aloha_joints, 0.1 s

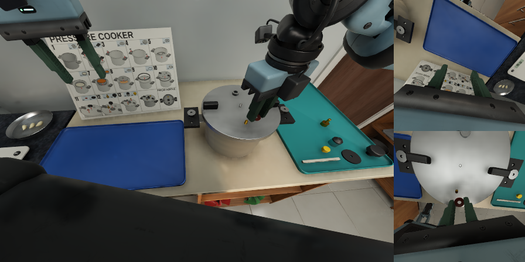R joints 133 29 -85 109 -71 97 48, 419 -89 197, 1 0 -100, 57 -82 0, 21. L joints 143 59 -84 112 116 -112 -94, 397 297 271, 0 0 -100, -46 89 0, 56. Torso joints 423. Base. Camera 178 13 423, 59 11 -80, 18 -98 0
[2.504, 1.034, -1.468, 1.957, 2.032, -1.954, -1.640, 0.51, 2.328, 0.505, -1.486, 1.908, -1.236, 1.693, 0.832, 0.19, 0.423, 0.000, 0.000, 0.000]

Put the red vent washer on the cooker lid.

[2.504, 1.034, -1.468, 1.957, 2.032, -1.954, -1.640, 0.51, 2.322, 0.499, -1.490, 1.903, -1.243, 1.689, 0.830, 0.00, 0.423, 0.000, 0.000, 0.000]
